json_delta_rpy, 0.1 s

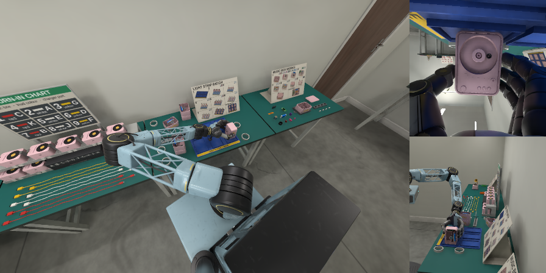R 451 -379 882, -19 -91 -37, 98 -21 0, 76, tips 0 -50 176, 30 49 178, 0 49 178, -30 49 178. Camera 1 161 1697, 49 -34 -80, -57 -82 0

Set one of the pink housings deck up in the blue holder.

{"arm": {"position": {"x": 3.6, "y": 4.0, "z": 7.9}, "rotation": {"roll": 1.8, "pitch": -0.4, "yaw": -1.9}, "grip": 0.40, "thumb": {"thumb_x": 0.0, "thumb_y": -1.1, "thumb_z": 0.5}, "index": {"index_x": 0.0, "index_y": 1.1, "index_z": -0.2}, "middle": {"middle_x": 0.0, "middle_y": 1.8, "middle_z": 0.0}, "ring": {"ring_x": 0.0, "ring_y": 0.9, "ring_z": 0.0}}}
